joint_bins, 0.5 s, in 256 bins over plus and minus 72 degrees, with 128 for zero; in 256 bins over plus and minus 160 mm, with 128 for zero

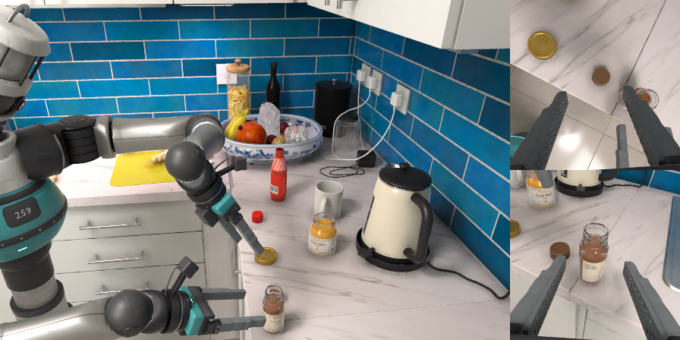R joints 65 15 -75 77 -98 27 -20, 530 179 996, 36 84 -41, 92 -39 2, 67. L joints 91 49 -80 106 -114 110 130, 459 262 1064, 27 39 -88, 95 -22 20, 64. Torso joints 265. Camera 874 -239 1562, -55 70 -45, 79 62 0

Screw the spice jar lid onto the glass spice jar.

128 128 128 128 128 128 128 214 115 121 135 64 154 106 148 205 128
